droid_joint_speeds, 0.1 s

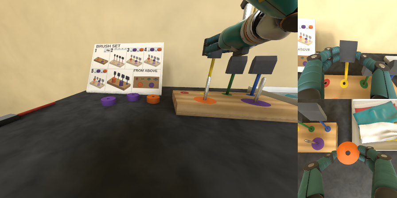R joints 94 132 -73 124 100 -56 115, 415 -486 175, 47 -4 -88, -9 -100 0, 48, tips 0 -32 145, 12 33 147, -12 32 146. L joints 136 2 -104 80 -149 85 29, 571 -234 199, 98 -13 -14, -14 -99 -2, 35, tips 0 27 145, 12 -24 146, -12 -25 146. Torso joints 408. Base. Head 0 20. Camera 192 0 158, 94 0 -34, 0 -100 0

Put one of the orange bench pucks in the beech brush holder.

[-0.02, -0.02, -0.02, 0.00, -0.03, 0.02, 0.02, 0.74, 0.000, 0.000, 0.000, 0.000, 0.000, 0.000, 0.000, 0.000, 0.000, -0.01, -0.05, -0.14, 0.05, 0.03, 0.00, 0.17, 0.84, 0.000, 0.000, 0.000, 0.000, 0.000, 0.000, 0.000, 0.000, 0.000, 0.007, 0.000, 0.000, 0.00, 0.00, 0.00]
